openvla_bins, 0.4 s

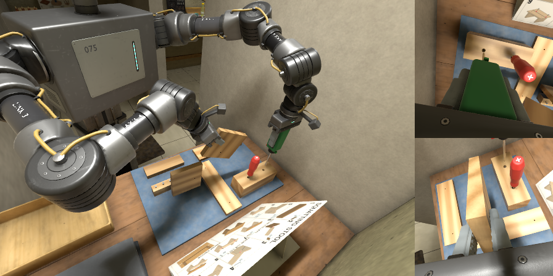R 41 5 674, 52 36 77, 43 67 -60, 18. L 257 11 711, -8 73 68, -86 30 -43, 42. Base. Camera 723, 9 -73 -68

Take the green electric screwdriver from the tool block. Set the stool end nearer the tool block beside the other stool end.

100 153 92 109 99 173 1 128 128 128 128 128 128 75 128 128 128
